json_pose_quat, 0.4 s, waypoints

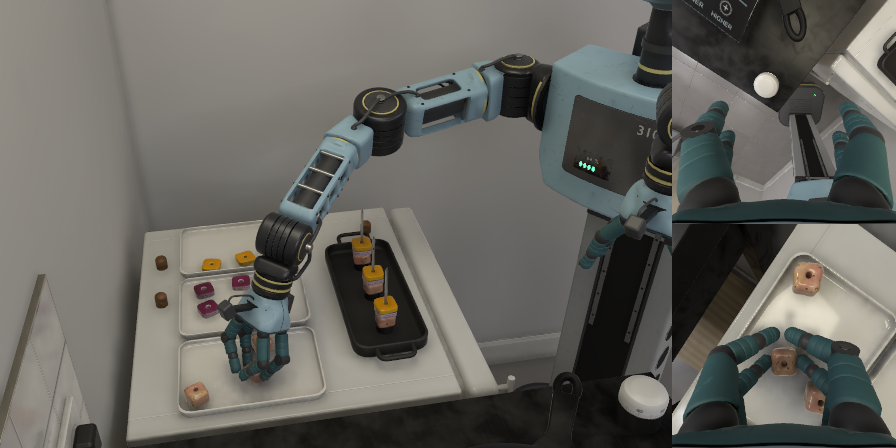R 704 -274 35, 41 0 -91, -1 -100 0, 3, tips 19 -11 128, 19 8 126, -19 21 131, -19 -21 131. L 398 164 284, 0 0 -100, 0 -100 0, 112, tips 19 66 131, 19 -66 131, -19 -66 131, -19 66 131. Base. Camera 1164 384 837, -59 -59 -56, -70 71 -1
{"right": {"position": [0.704, -0.274, 0.035], "rotation": [0.001, -0.978, 0.004, -0.208], "gripper": 0.003, "thumb": [0.019, -0.011, 0.128], "index": [0.019, 0.008, 0.126], "middle": [-0.019, 0.021, 0.131], "ring": [-0.019, -0.021, 0.131]}, "left": {"position": [0.398, 0.164, 0.284], "rotation": [0.001, -1.000, 0.000, 0.001], "gripper": 0.112, "thumb": [0.019, 0.066, 0.131], "index": [0.019, -0.066, 0.131], "middle": [-0.019, -0.066, 0.131], "ring": [-0.019, 0.066, 0.131]}, "base": [0.000, 0.000, 0.000]}

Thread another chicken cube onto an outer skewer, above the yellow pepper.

{"right": {"position": [0.695, -0.276, 0.058], "rotation": [0.000, -0.978, -0.010, -0.210], "gripper": 0.002, "thumb": [0.019, -0.011, 0.127], "index": [0.019, 0.007, 0.126], "middle": [-0.019, 0.005, 0.125], "ring": [-0.019, -0.005, 0.125]}, "left": {"position": [0.399, 0.164, 0.283]}}
